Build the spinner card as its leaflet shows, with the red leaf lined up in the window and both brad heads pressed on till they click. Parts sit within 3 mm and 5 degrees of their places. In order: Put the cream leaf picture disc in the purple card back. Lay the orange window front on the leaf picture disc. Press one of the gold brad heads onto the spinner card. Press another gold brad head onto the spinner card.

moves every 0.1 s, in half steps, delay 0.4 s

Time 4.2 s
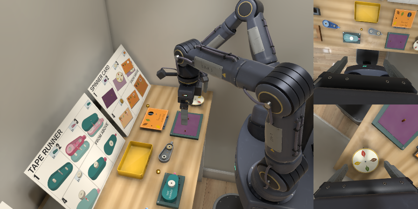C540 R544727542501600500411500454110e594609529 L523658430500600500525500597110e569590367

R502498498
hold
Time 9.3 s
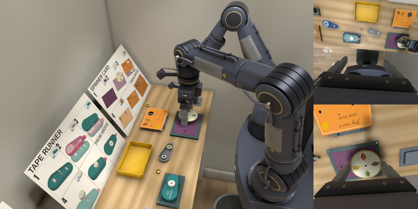C540 R531728504500600499536501593094e572602499 L523659430500600500525500597110e569590368

R502498498500502500500
hold
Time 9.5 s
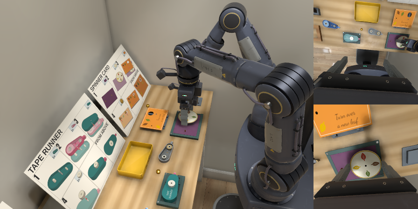C540 R531729504500600499538501592094e570603499 L523659430500600500525500597110e569590368

hold
R502500500
R502502498
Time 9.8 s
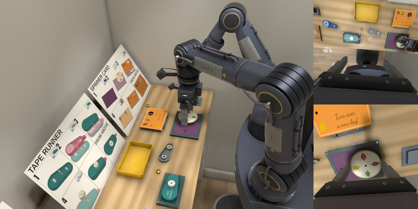C540 R531729504500600499538501592094e570603499 L523659430500600500525500597110e569590368

R504506496
R504508496
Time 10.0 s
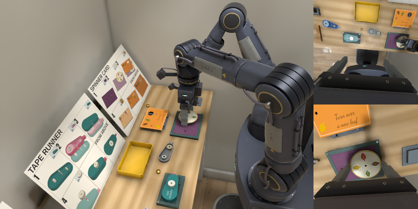C540 R531729504500600499539501592094e570603499 L523659430500600500525500597110e569590368

R504508496
R502508498
R502510498
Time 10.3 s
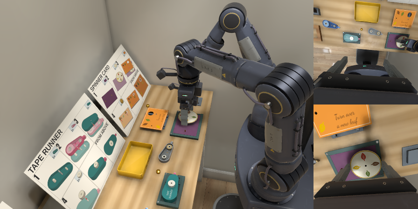C540 R531729504500600499539501592094e570603499 L523659430500600500525500597110e569590368

R500510500
R500508500
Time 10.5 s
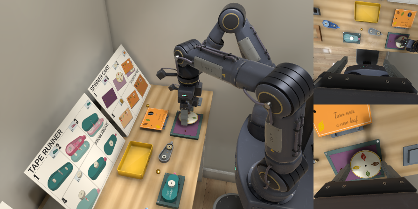C540 R531730503500600499539501592094e570603498 L523659430500600500525500597110e569590368

R500504500
hold
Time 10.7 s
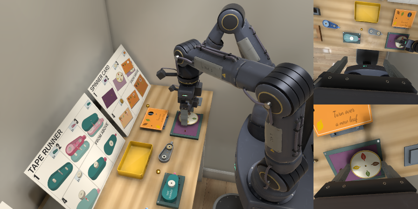C540 R531731503500600499539501592094e569604498 L523659430500600500525500597110e569590368

hold
R502498498500500500512
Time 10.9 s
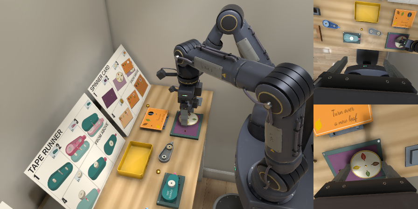C540 R531733503500600499539501592094e568605499 L523659430500600500525500597110e569590368

hold
hold
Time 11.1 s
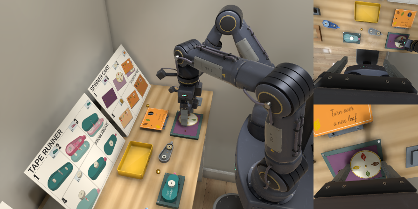C540 R531733503500600499539501592094e567605499 L523659430500600500525500597110e569590368

hold
hold
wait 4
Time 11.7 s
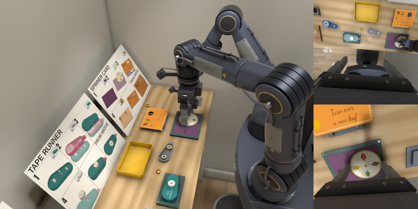C540 R531733503500600499539501592094e567605499 L523659430500600500525500597110e569590368

hold
R500478500
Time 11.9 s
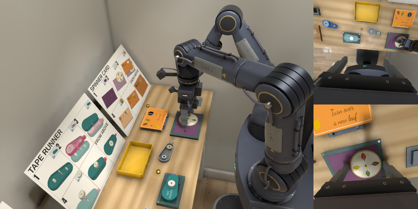C540 R531733503500600499539501592106e567605499 L523659430500600500525500597110e569590368

R492458500
R460454497500496502500
R424464496502494500500
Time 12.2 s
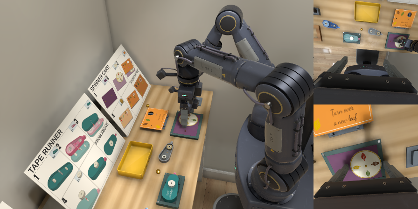C540 R531733503500600499539501592106e567605499 L523659430500600500525500597110e569590368

R392478494502492500500
R376490494500490500500
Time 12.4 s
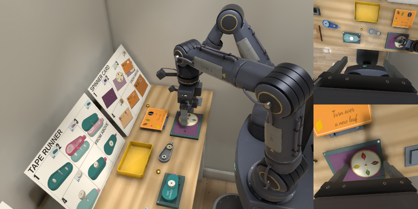C540 R531730503500600499539501592106e568604499 L523659430500600500525500597110e569590368

R370496494500488500500
R372498494500488500500
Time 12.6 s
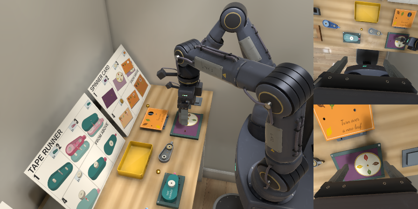C540 R525726503499600499537501593106e571602498 L523658430500600500525500597110e569590368

R380500494500490502500
R394504495500492502500
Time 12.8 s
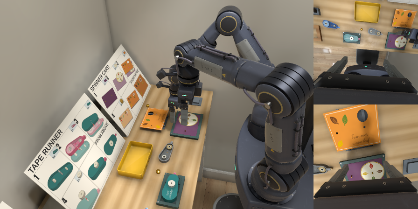C540 R513724502499600500535500594106e566605497 L523659430500600500525500597110e569590368

R432516498502494502500
R468526499
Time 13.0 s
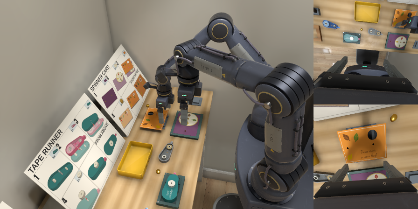C540 R500724502500600500530500595106e559611496 L523659430500600500525500597110e569590368

R490518500
R498506500
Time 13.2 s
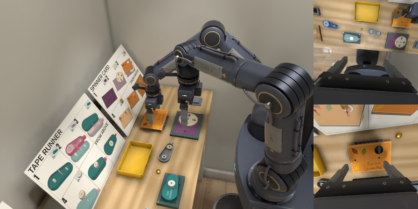C540 R487724501500600500527500596106e552618495 L523659430500600500525500597110e569590367

hold
hold
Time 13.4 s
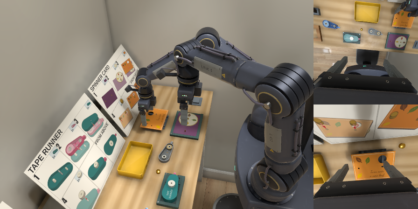C540 R481726501500600500525500597106e547624494 L523659430500600500525500597110e569590367

hold
hold
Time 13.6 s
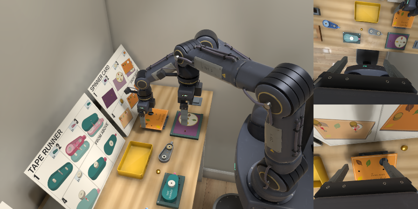C540 R480728501500600500525500597106e546626494 L523659430500600500525500597110e569590367

hold
R504508498
R506518498498500498500
R506524498
R502520500
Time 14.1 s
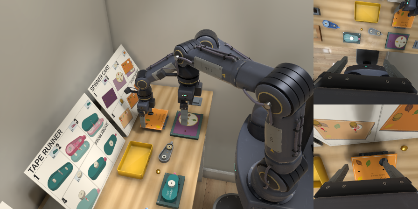C540 R480728501499600500525500597106e546626494 L523659430500600500525500597110e569590367

R502510500
hold
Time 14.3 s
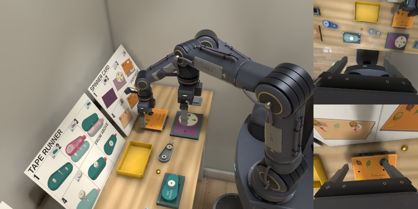C540 R481729501499600500525500597106e546626494 L523659430500600500525500597110e569590367

hold
R502498500500500500482
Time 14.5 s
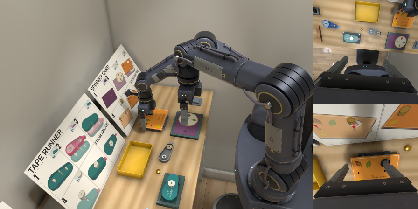C540 R481732501500600499525500597106e545628494 L523659430500600500525500597110e569590367

hold
hold
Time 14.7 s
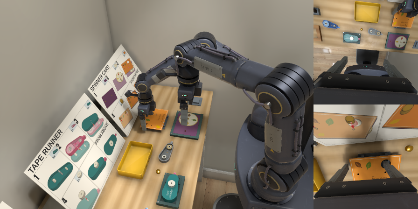C540 R481733501500600499525500597106e544628494 L523659430500600500525500597110e569590367

hold
hold
hold
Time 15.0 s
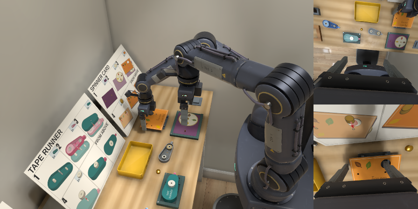C540 R481733501500600499525500597106e544628494 L523659430500600500525500597110e569590367

hold
hold
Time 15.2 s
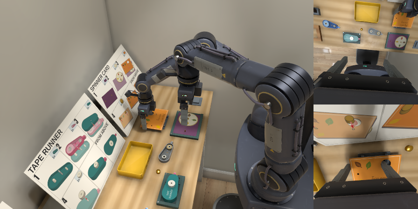C540 R481733501500600499525501597093e544628495 L523659430500600500525500597110e569590367

R506480498
R518462495
R554464486
R593482475
R617492468
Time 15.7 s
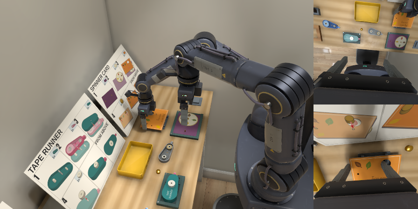C540 R481733501500600499525501597093e544628495 L523659430500600500525500597110e569590367

R625494466
R623496468
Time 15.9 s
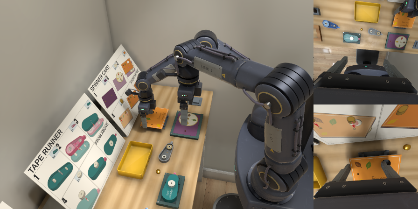C540 R482729500500600499525501597093e546625494 L523659430500600500525500597110e569590367

R609500472
R575510480
